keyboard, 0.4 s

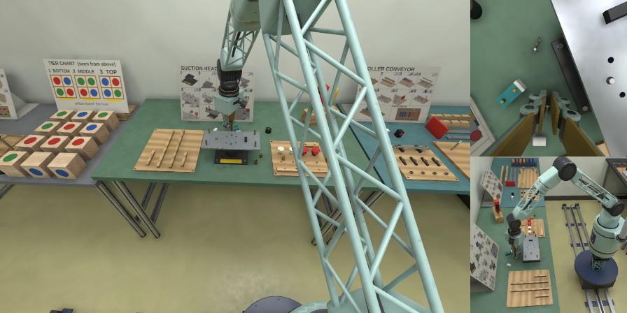R -32 653 790, -2 100 2, -55 0 -83, 9. Camera 673, 0 72 69, 100 0 0

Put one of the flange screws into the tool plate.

> a9 r39 w6 x9
